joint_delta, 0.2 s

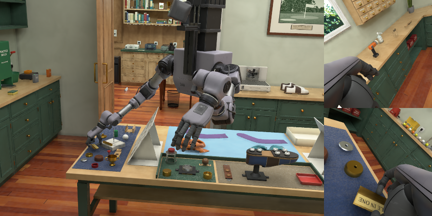R joints -24 48 78 39 -22 19, 317 -625 24, 0 0 -100, 95 -32 0, 18, tips 15 23 108, 23 68 110, 5 44 65, -12 42 57, -28 39 52. L joints 64 28 68 28 -94 4, 675 480 497, 7 -18 -98, -99 -17 -4, 96, tips 15 12 123, 26 -105 124, 5 -106 125, -16 -106 122, -40 -102 103. Torso joints 589. Base. Camera 1479 1157 906, -68 -68 -27, -71 70 3

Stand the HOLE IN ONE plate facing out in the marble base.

R489534530584494413485t501502499i500497499m500500500r500500500l500500500 L500500500499500500500 B500500500
